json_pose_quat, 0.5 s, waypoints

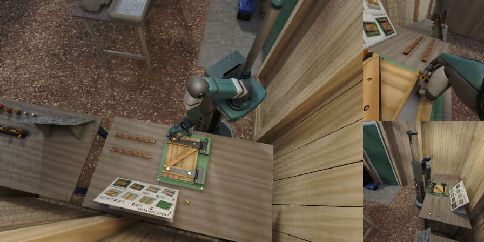R -40 -420 908, 32 -34 -89, -77 -64 -3, 4, tips 18 32 107, 18 60 108, 6 44 67. Base. Camera 313 -610 2198, -31 23 -92, 61 80 -1
{"arm": {"position": [-0.040, -0.420, 0.908], "rotation": [0.088, 0.878, -0.416, 0.221], "gripper": 0.004, "thumb": [0.018, 0.032, 0.107], "index": [0.018, 0.060, 0.108], "middle": [0.006, 0.044, 0.067]}, "base": [0.000, 0.000, 0.000]}

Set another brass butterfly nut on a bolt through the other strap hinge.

{"arm": {"position": [-0.040, -0.421, 0.905], "rotation": [0.086, 0.872, -0.424, 0.228], "gripper": 0.000, "thumb": [0.018, 0.035, 0.106], "index": [0.019, 0.056, 0.106]}}
